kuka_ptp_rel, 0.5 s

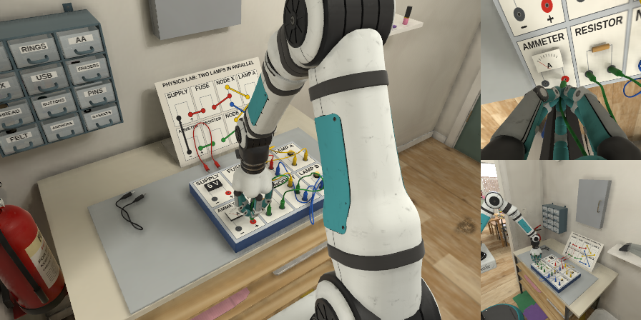R joints 14 28 119 0 32 142, 498 -112 113, 0 0 -100, -92 -40 0, 6, tips 0 -10 148, 8 -2 146, 6 10 148, -6 9 148, -10 -3 148. Torso joints 729. Base. Camera -35 255 811, 66 -41 -63, -52 -85 1

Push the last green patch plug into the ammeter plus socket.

PTP_REL {A1 0.20, A2 0.34, A3 0.44, A4 0.00, A5 -0.77, A6 -0.20}
GRIP(0.0)
